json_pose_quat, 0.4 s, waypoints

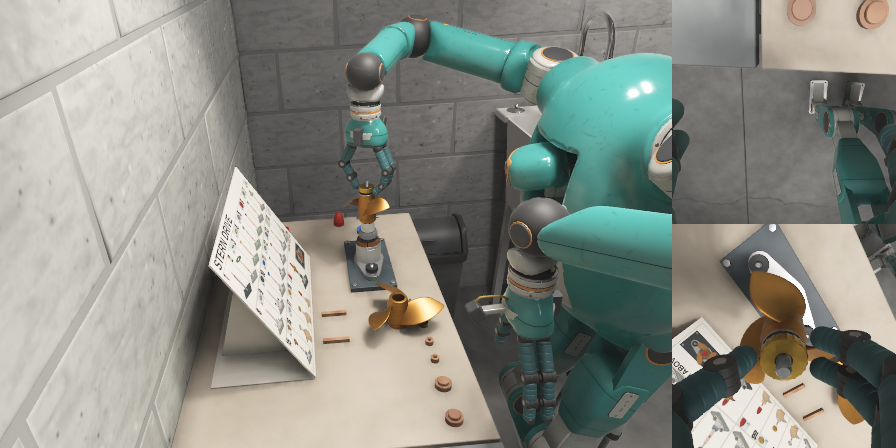R 441 -156 1004, 1 1 -100, -86 50 0, 35, tips 0 -27 145, 12 26 147, -12 25 146. L 276 307 907, 0 0 -100, 0 -100 0, 126, tips 0 75 145, 12 -74 147, -12 -74 147. Base. Camera 535 842 1453, -2 -88 -47, -100 5 -5
{"right": {"position": [0.441, -0.156, 1.004], "rotation": [0.005, -0.498, 0.867, 0.001], "gripper": 0.035, "thumb": [0.000, -0.027, 0.145], "index": [0.012, 0.026, 0.147], "middle": [-0.012, 0.025, 0.146]}, "left": {"position": [0.276, 0.307, 0.907], "rotation": [0.002, 1.000, 0.001, -0.001], "gripper": 0.126, "thumb": [0.000, 0.075, 0.145], "index": [0.012, -0.074, 0.147], "middle": [-0.012, -0.074, 0.147]}, "base": [0.000, 0.000, 0.000]}

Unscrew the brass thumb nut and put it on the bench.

{"right": {"position": [0.440, -0.157, 1.005], "rotation": [0.004, -0.034, 0.999, 0.002], "gripper": 0.036, "middle": [-0.012, 0.026, 0.147]}}
